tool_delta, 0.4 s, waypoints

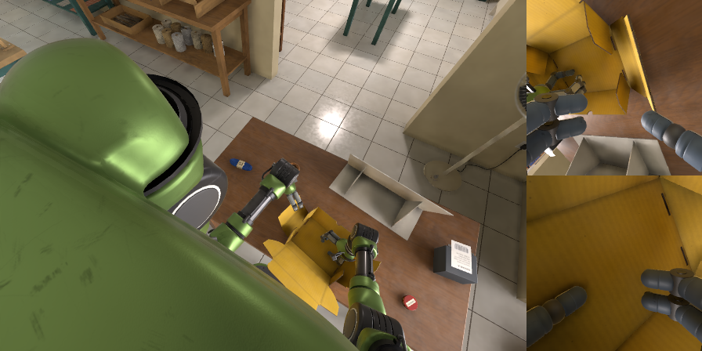R 278 1009 199, -47 83 29, -34 -48 81, 47, tips 0 -33 130, 12 31 131, -12 31 131. L 126 838 342, 35 89 -29, -29 40 87, 47, tips 0 33 130, 12 -31 131, -12 -32 130. Base. Camera 1810, 0 88 48, 100 0 0

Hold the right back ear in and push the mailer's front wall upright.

R500496506498501499513t500485504i500500500m500500500 L493481495479501544499t500500500i500500500m500500500 B500500500
